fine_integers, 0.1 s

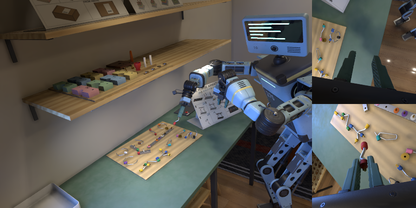R 685 -86 207, 46 42 -78, 10 -90 -43, 15. L 450 72 324, -1 -40 -91, -72 64 -27, 32. Base. Camera 828 1302 916, 0 -92 -40, -99 5 -12
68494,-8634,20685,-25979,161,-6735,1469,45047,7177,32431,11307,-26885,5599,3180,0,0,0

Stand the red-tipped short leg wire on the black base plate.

69427,-12981,20898,-26158,2152,-5836,0,41069,5242,34928,10786,-27269,5458,3180,5,-4,-3
